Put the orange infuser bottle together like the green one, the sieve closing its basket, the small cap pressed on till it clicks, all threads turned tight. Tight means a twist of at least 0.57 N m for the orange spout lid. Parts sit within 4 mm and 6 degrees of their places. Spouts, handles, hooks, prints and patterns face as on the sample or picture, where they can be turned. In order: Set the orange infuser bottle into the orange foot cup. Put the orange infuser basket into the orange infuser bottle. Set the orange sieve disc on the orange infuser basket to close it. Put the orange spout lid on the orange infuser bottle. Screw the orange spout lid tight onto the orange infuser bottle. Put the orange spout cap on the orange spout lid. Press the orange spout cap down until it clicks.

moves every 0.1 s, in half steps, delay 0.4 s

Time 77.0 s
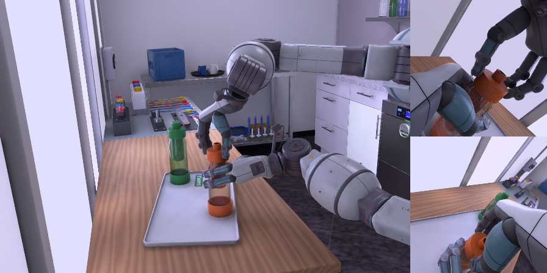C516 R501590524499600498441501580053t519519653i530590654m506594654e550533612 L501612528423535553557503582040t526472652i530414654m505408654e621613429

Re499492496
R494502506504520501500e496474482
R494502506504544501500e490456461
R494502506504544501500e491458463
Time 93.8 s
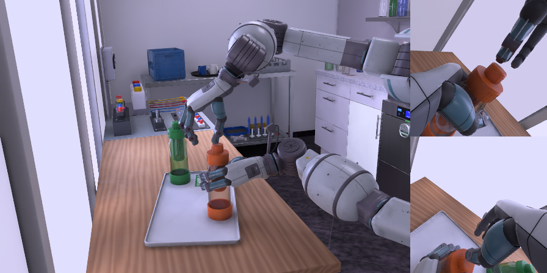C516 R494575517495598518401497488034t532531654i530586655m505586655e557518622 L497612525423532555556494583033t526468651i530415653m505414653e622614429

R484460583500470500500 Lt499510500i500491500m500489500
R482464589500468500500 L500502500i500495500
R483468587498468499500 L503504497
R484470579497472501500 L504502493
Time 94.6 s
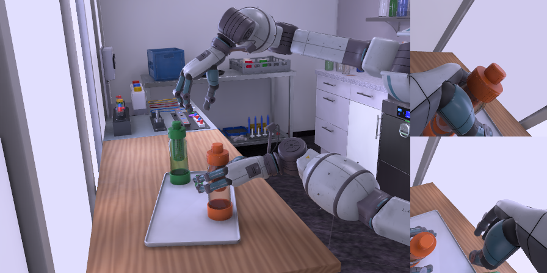C516 R489557542487598515410495456035t522530654i530586655m505586655e573523647 L498612525423533555556494583083t522494653i530390655m505390654e622613429

hold
R499500497
hold
L503500497
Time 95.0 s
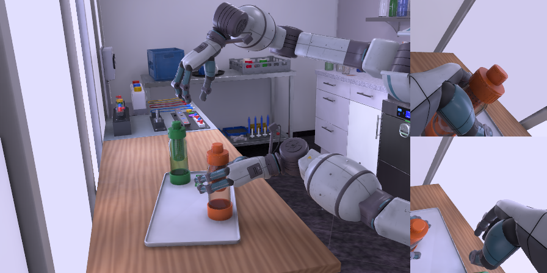C516 R488553551486598513415495447035t522530654i530586655m505586655e578526652 L499611524423533555556494583083t522494653i530390655m505390654e623613428

L517498489
L534496476
L547494467e529506457
L555490462e532502450
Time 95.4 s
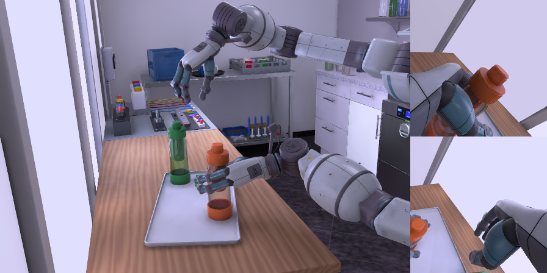C516 R487553550486598514415495447035t522530654i530586655m505586655e577526652 L499611524423533555556494583083t522494653i530390655m505390654e623613428

Re504494501 L562484455e539500441
L570478450e545500437
L572464449e545494437
L567456451e539488441
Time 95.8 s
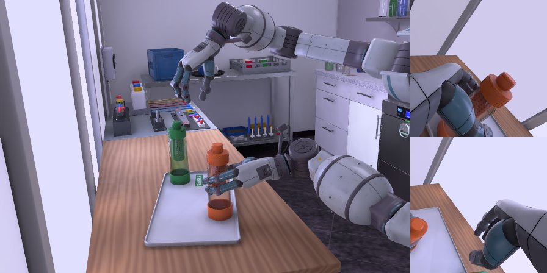C516 R488553550486598514415495447035t522530654i530586655m505586655e577526652 L507610518423532555556494583083t522494653i530390655m505390654e628614420

L551460462e528488455
L534474476e519490469
L517488489
hold
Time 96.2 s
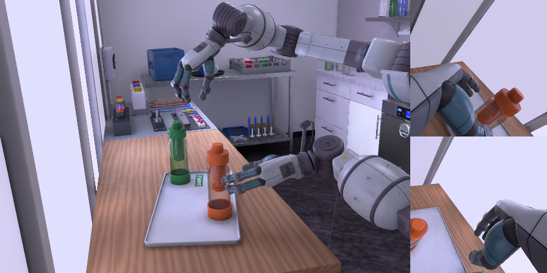C516 R488553550486598514415495447035t522530654i530586655m505586655e578525652 L522604508423532555556494583083t522494653i530390655m505390654e637613408

hold
L498500499499500502500
hold
L500500500
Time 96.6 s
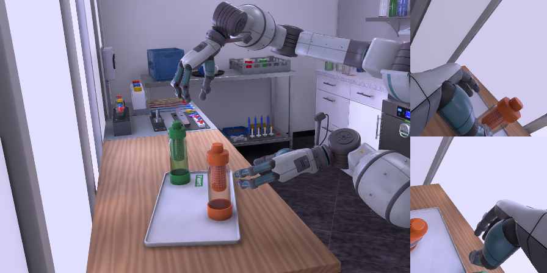C516 R488553550486598514415495447035t522530654i530586655m505586655e578525652 L526600504423532555556494583083t522494653i530390655m505390654e639612404

hold
hold
hold
hold
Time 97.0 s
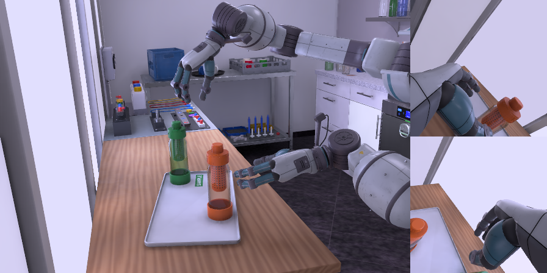C516 R488553550486598514415495447035t522530654i530586655m505586655e578525652 L526600504423532555556495583083t522494653i530390655m505390654e640612404

hold
hold
hold
hold
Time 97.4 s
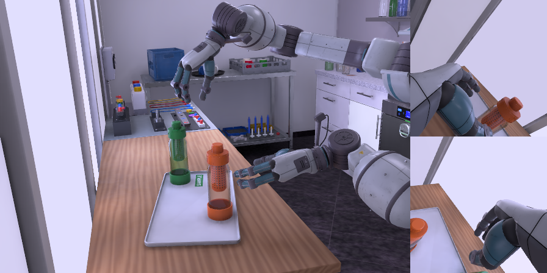C516 R487553550486598514415495447035t522530654i530586655m505586655e578525652 L526600505423532555556495583083t522494653i530390655m505390654e639612404

hold
hold
hold
hold
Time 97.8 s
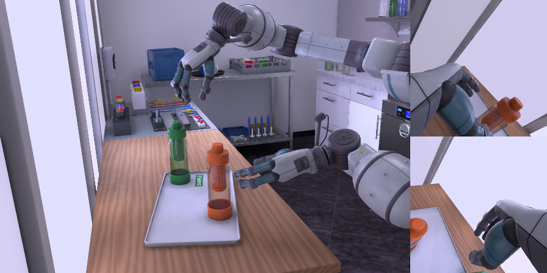C516 R488553550486598514415495447035t522530654i530586655m505586655e578525652 L526600504423532555556495583083t522494653i530390655m505390654e639612404

done
